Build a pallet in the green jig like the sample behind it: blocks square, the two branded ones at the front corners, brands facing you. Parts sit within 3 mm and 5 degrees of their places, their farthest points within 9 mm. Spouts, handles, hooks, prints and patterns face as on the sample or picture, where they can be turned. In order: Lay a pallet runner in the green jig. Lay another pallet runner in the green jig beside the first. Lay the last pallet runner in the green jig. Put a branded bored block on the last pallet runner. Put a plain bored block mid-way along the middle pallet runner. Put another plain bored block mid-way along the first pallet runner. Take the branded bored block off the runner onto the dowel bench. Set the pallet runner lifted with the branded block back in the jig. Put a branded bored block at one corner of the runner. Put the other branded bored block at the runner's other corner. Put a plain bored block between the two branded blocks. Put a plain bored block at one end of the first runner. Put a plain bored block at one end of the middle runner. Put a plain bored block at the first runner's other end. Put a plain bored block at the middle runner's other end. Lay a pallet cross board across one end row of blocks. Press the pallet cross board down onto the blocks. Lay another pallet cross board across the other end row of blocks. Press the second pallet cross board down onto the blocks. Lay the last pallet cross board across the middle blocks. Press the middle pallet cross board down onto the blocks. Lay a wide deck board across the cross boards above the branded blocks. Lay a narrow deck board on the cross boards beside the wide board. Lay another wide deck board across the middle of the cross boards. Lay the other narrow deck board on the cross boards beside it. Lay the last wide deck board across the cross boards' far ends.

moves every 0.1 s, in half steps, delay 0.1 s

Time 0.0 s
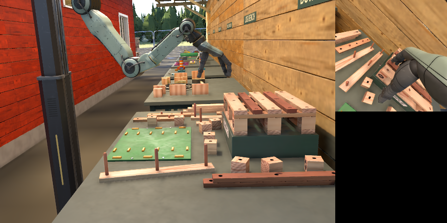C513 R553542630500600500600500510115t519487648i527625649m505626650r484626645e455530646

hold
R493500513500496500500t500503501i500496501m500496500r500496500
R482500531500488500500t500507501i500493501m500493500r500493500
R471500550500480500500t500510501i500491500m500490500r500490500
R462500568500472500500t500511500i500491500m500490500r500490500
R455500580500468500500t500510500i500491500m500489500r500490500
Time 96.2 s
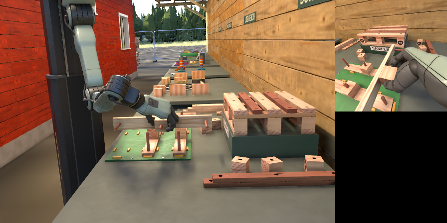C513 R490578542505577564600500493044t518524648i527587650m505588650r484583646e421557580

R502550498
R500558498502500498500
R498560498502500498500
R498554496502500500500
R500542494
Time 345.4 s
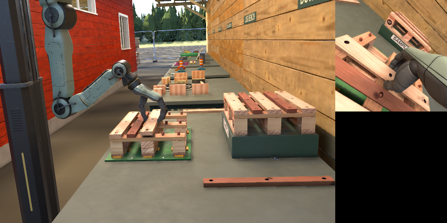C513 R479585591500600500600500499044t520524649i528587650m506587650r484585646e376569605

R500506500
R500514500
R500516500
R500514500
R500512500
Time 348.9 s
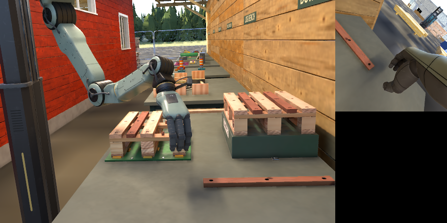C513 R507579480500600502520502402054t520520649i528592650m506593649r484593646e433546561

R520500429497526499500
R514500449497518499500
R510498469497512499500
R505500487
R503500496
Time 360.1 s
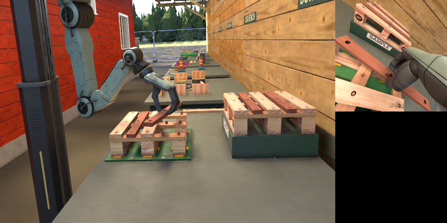C513 R494571576500600499599499483030t519531648i528580650m505579649r484578646e404570604

R502514581503468501500
R502530561503476501500
R502536537502486499500
R501534517502494499500
R501524506t503534488
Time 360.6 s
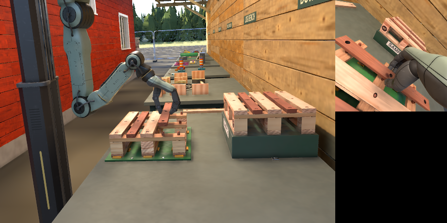C513 R494577590500600499600500502030t519531648i528580650m505579649r484578646e397570607

R498516501
R500506500
R500502500
hold
hold
R500500500
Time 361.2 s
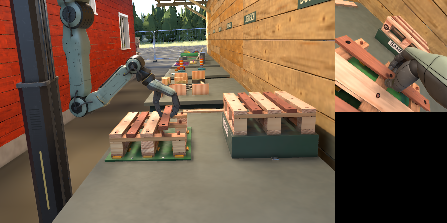C513 R494580590500600500600500502030t519531648i528580650m505579649r484577645e396570607

R500502500
R500504500499502498500
R500504500
R498504501501502497500
R498504501
R500506500
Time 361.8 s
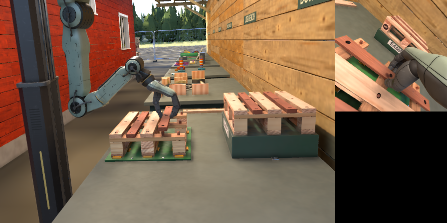C513 R494581590502600500600498501030t519531648i528580650m505579649r484577645e393569608

R500510500
R500510500
R500510500
R500510500
R500508500
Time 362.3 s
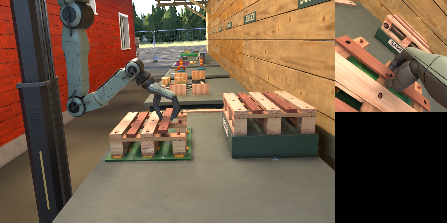C513 R494584590502600500600498501030t519531648i528580650m505579649r484577645e392569608

R500504500
hold
hold
R500506500
R500514500
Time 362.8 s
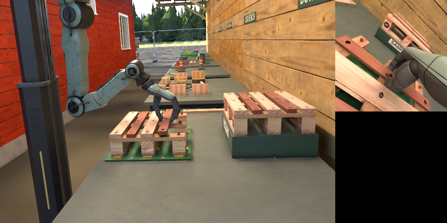C513 R494585590502600500600498501030t519531648i528580650m505579649r484577645e391569609

R500518500
R500516500
R500512500
R500514500t502526493i499484496m500494498r500496499
R500508500t501509498i500494499m500498499r500499500
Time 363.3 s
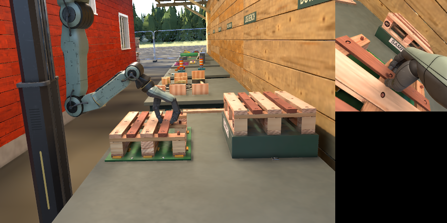C513 R494587590503600500600497501030t519531648i528580650m505579649r484577645e390569609

R500502500t500499500i500501500m500501500r500501500
R500500500
R500500500i500501500m500501500r500501500
R503496501t500499500m500501500r500501500
R505488502t500497500i500503500m500503500r500503500
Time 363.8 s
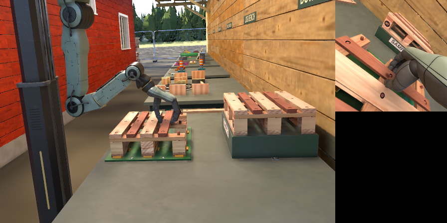C513 R494587590502600500600498501034t519529648i528582650m505581649r484579646e391569609

R507476510499496498500t500495500i500505500m500505500r500507500
R507468525500492500500r500508500
R511472552500484500500t500499500i500502500r500505500
R518480576500474500500m500502500r500503500
R523490591501470502500t500497500i499504499m500505500r500505500
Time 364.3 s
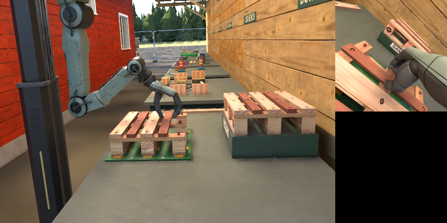C513 R497580599503600500599497510044t519524648i528587650m505586649r484587646e396570606

R524496599501468502500t500494500i499507499m500508500r500508500
R525500601500466500500t500491500i500510500m500510501r500510500
R525500601502466499500t500492500i500508500m500508500r500508500
R523500602503466501500i500505500m500505500
R522500600503466501500
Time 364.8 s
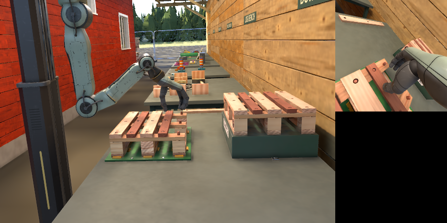C513 R504579626502600499591499541064t519515649i527598650m505598650r483599646e407570606

R524500599503466501500
R525500601503466501500
R525500601502466499500
R523500602502466499500
R523500602502466499500
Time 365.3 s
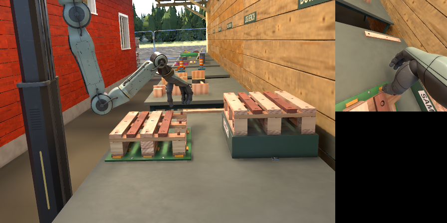C513 R510579654501600500573500568067t519514649i527599650m505599650r483600646e422567612

R525500601503466501500
R525500601503468501500
R525500601502468499500
R525500601502466499500
R525500601502466499500
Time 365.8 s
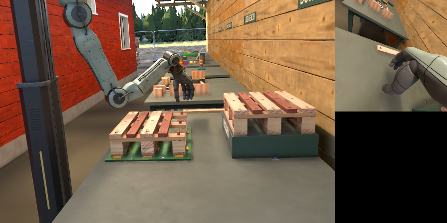C513 R517579683500600500548500588067t519514649i527599650m505599650r483600646e439561623

R525500601502466499500
R525500601502466499500
R525498601502468499500
R524498599502468499500
R521500587502472499500
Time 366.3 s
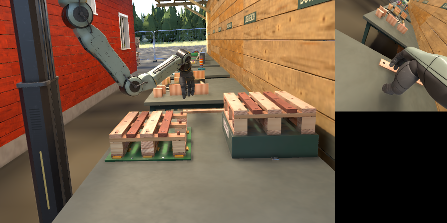C513 R523579711500600499517501598067t519514649i527599650m505599650r483600646e455547640

R519500573502476499500
R515500550502482499500
R511498532504490498500
R505500515504496498500
R502500504502498499500
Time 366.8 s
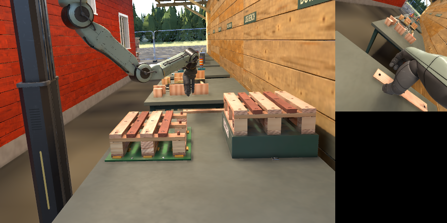C513 R527579727500600500500500600067t519514649i527599650m505599650r483600646e463537648

hold
hold
hold
B501500500
B507500500
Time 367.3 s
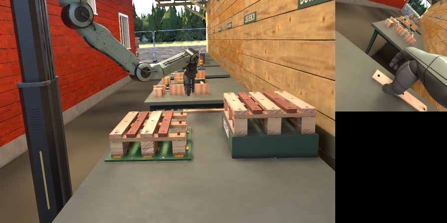C513 R527579727500600500499500600067t519514649i527599650m505599650r483600646e463537648

B519500500
B532500501
B542500501
B548500501
B551500501
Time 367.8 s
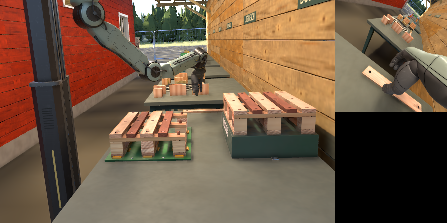C513 R546580729500600500499500600067t519514649i527599650m505599650r483600646e481537650

B550500501
B544500501
B535500501
B524500500
B511500500
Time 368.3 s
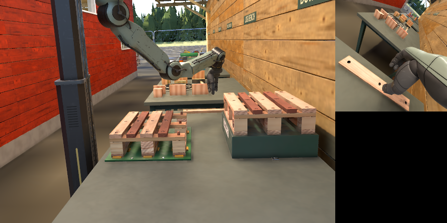C513 R568580732500600500499500600067t519514649i527599650m505599650r483600646e503537653

hold
hold
hold
hold
hold
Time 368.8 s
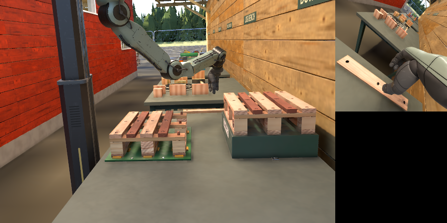C513 R567579732500600500499500600067t519514649i527599650m505599650r483600646e503537653

hold
hold
R501516497
R505536496500502500500
R505554496
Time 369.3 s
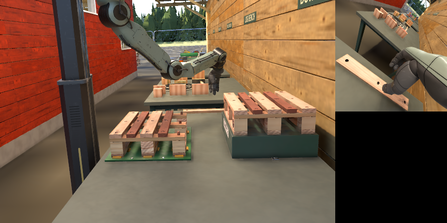C513 R568583732500600500499500600067t519514649i527599650m505599650r483600646e503538653

R502562499
R499560498
R499552498
R500542500
R500528500
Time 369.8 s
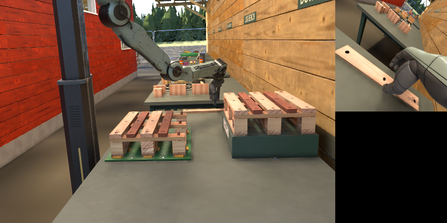C513 R568599732500600500500500600067t519514649i527599650m505599650r483600646e503538652

R500516500
R500510500
hold
hold
hold
hold
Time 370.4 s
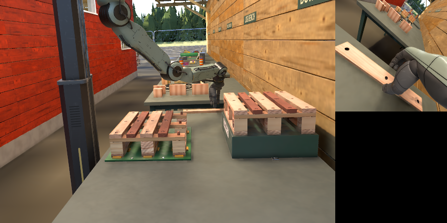C513 R568601732500600500500500600067t519514649i527599650m505599650r483600646e503538652

R502510499
R502522499
R502528499
R502528499t501503500i500498500m500499500r500498500
R500524500t501507500i500495500m500495500r500495500
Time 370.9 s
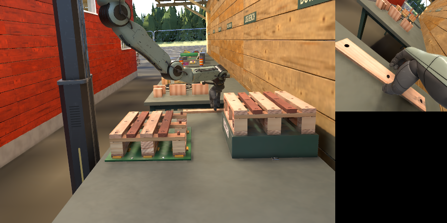C513 R568607732500600500500500600066t519514648i527599650m505599650r483599646e504537653

R500516500t500510500i500491500m500492500r500492500
R500508500t500511500i500490500m500490500r500490500
R500504500t500510500i500489500m500489500r500489500
Rt500497500i500497500m500489500r500489500
Rt500504499i500497499m500500499r500497500
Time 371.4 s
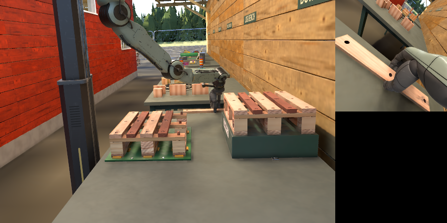C513 R568609732500600500500500600047t519522649i527588650m505586650r483585646e504537653

Rt502520496i500491498m500499498r500499499
R500502500t503535491i500486497m500496498r500503500
R500498500t503536490i500482496m500492498r501496499
R500478500t503535490i499480496m500490498
R500454500i499478495
